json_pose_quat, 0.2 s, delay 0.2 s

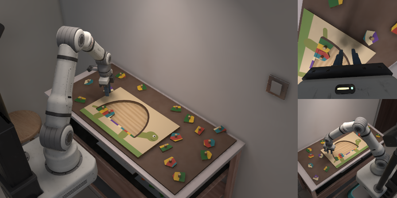R 511 249 876, 0 -1 -100, 81 59 0, 26. Base. Camera -346 -1012 2068, 52 57 -64, 72 -70 -3
{"arm": {"position": [0.511, 0.249, 0.876], "rotation": [0.004, 0.455, 0.891, -0.004], "gripper": 0.026}, "base": [0.000, 0.000, 0.000]}

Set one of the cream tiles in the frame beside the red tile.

{"arm": {"position": [0.564, 0.317, 0.873], "rotation": [0.005, 0.488, 0.873, -0.003]}}
